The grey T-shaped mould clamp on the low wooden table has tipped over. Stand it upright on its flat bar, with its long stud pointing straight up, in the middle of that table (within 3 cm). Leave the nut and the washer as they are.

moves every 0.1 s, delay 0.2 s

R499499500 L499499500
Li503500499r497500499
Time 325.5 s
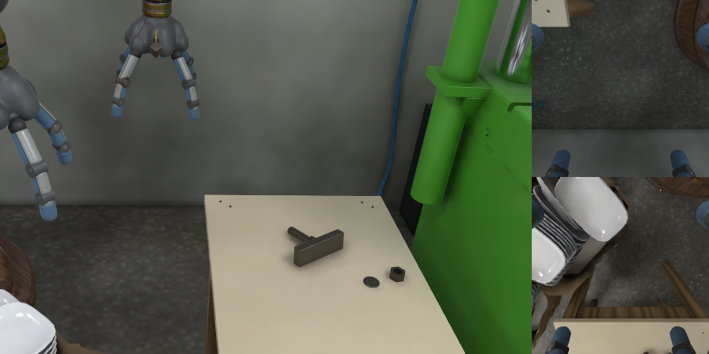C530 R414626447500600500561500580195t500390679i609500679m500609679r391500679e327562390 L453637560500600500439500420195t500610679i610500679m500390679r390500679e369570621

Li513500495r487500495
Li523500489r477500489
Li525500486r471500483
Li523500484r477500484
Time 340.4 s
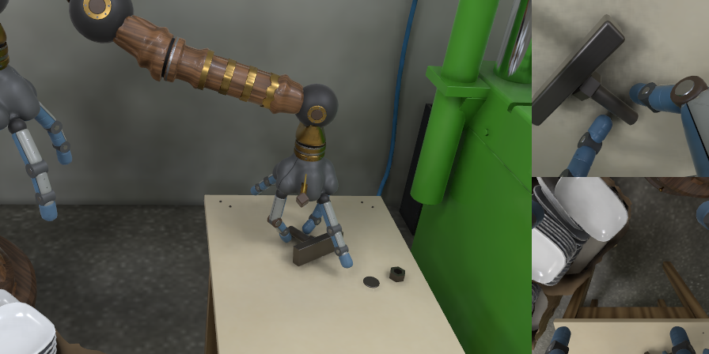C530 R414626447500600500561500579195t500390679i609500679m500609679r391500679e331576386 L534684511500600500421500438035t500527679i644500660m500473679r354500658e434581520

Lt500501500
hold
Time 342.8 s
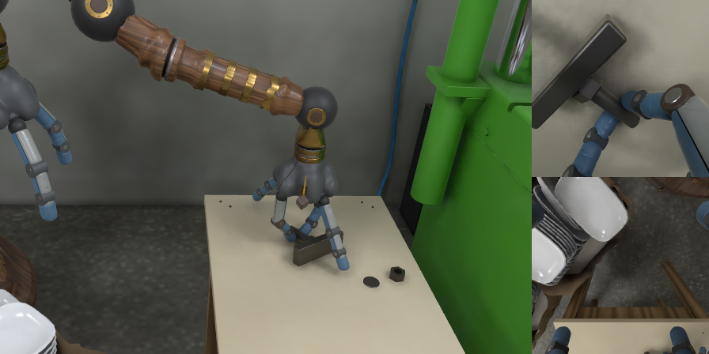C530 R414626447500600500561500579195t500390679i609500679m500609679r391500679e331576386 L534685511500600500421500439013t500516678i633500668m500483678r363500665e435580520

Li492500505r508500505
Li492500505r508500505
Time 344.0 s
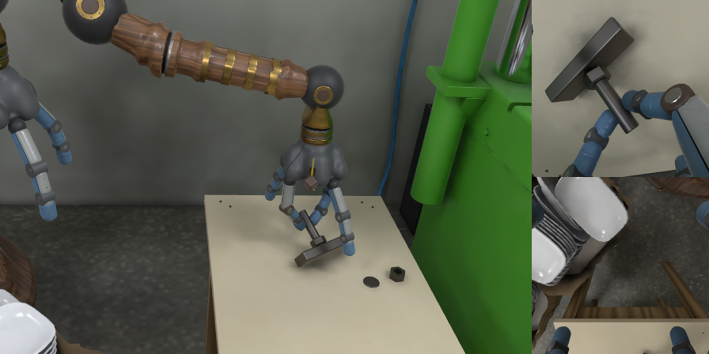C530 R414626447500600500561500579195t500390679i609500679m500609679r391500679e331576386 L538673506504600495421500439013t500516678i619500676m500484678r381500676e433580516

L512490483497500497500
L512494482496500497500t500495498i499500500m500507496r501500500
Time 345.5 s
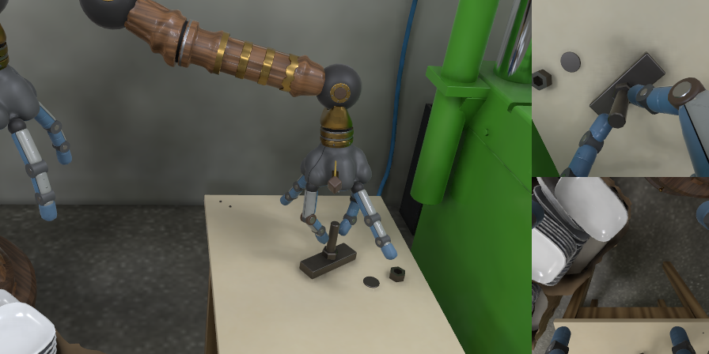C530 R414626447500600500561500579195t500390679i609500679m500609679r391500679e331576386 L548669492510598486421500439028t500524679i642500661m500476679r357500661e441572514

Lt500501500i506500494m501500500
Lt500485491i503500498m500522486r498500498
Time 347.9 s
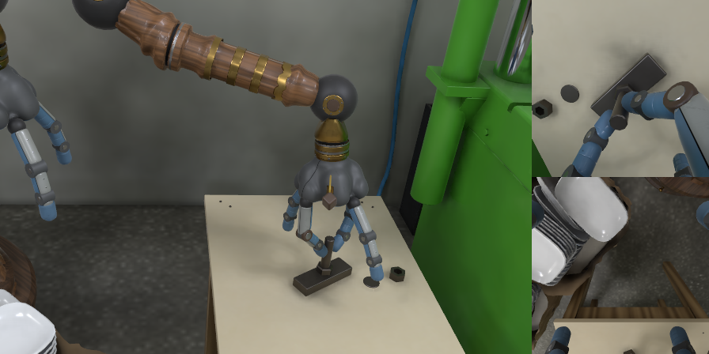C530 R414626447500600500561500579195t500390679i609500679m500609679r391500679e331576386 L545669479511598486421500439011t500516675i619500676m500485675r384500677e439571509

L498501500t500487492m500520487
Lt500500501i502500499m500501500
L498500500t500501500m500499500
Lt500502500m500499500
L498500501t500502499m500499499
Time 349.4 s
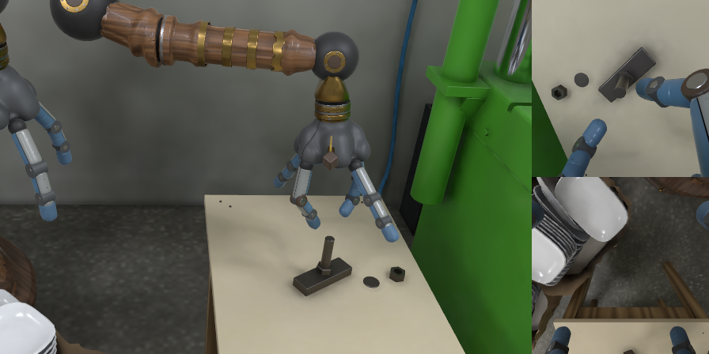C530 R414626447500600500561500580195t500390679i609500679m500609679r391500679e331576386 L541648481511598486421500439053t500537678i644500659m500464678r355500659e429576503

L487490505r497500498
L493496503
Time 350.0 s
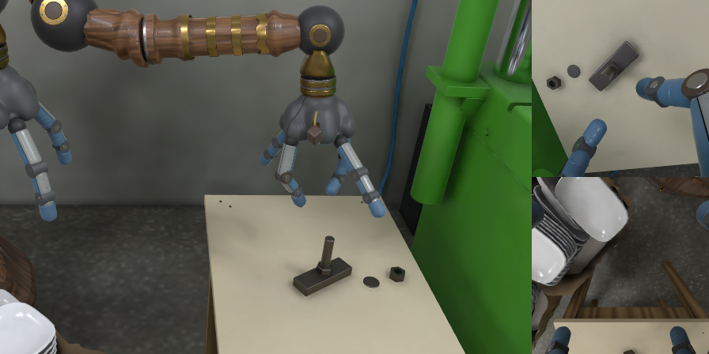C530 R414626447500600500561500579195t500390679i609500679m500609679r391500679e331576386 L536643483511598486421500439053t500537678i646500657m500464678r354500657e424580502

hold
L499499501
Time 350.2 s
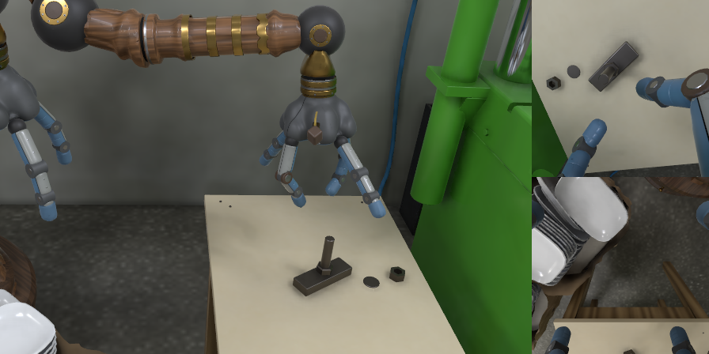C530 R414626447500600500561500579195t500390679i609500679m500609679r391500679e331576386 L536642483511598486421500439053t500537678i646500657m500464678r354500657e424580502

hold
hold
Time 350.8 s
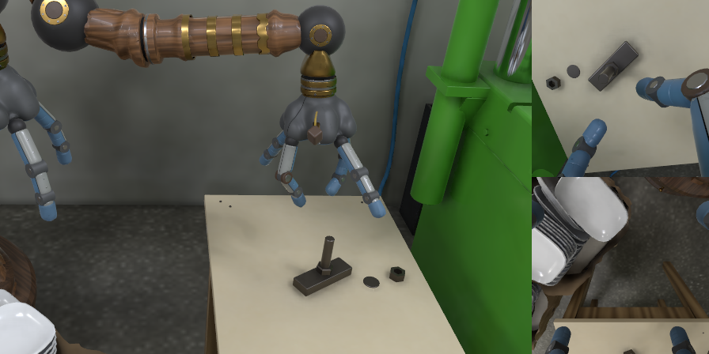C530 R414626447500600500561500579195t500390679i609500679m500609679r391500679e331576386 L536643483510598486421500439053t500537678i646500657m500464678r354500657e424580502

done
